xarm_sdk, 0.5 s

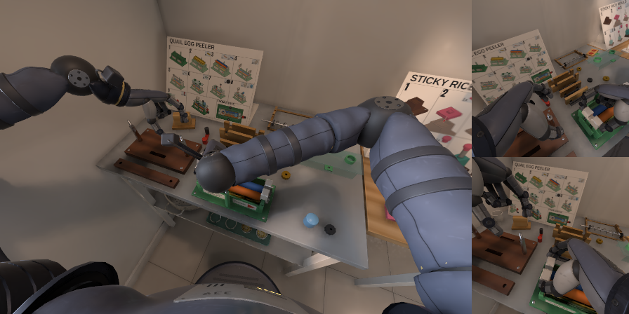R 420 141 115, 13 48 -87, 97 -25 1, 50, tips 15 13 124, 24 79 125, 6 79 125, -10 43 56, -22 42 51. L 483 228 193, -17 -39 -91, -91 42 0, 64, tips 15 -7 124, 24 -86 125, 7 -86 126, -10 -40 66, -22 -39 59. Base. Head 6 52. Camera 125 9 540, 61 7 -79, 11 -99 0
right.set_servo_cartesian([419.7, 141.3, 114.6, 179.7, -29.9, 75.6])
right.set_gripper_position(447)
right.move_thumb(15.3, 13.1, 124.4)
right.move_index(23.6, 78.6, 125.2)
right.move_middle(6.1, 78.5, 125.2)
right.move_ring(-10.1, 43.3, 55.6)
right.move_little(-21.7, 41.6, 51.0)
left.set_servo_cartesian([483.4, 228.0, 192.7, -179.7, -25.1, -114.8])
left.set_gripper_position(570)
left.move_thumb(15.3, -6.9, 124.5)
left.move_index(23.5, -86.2, 125.4)
left.move_middle(6.5, -86.4, 125.5)
left.move_ring(-9.8, -40.3, 65.7)
left.move_little(-21.7, -39.1, 59.3)
base.move(0.0, 0.0, 0.0)
head.move(6.3, 52.3)

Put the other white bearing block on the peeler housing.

right.set_servo_cartesian([419.0, 139.3, 101.4, 180.4, -30.4, 75.7])
right.set_gripper_position(314)
right.move_thumb(17.0, 35.8, 120.5)
right.move_index(22.5, 66.5, 123.6)
right.move_middle(5.9, 66.3, 122.5)
right.move_ring(-10.2, 43.6, 55.3)
right.move_little(-21.1, 41.1, 51.7)
left.set_servo_cartesian([483.5, 227.6, 192.9, -179.7, -25.1, -114.7])
left.set_gripper_position(572)
left.move_thumb(14.5, -7.1, 124.5)
left.move_index(23.5, -86.4, 125.7)
left.move_middle(6.6, -86.9, 125.6)
left.move_ring(-9.9, -41.1, 65.0)
left.move_little(-21.3, -39.5, 59.0)
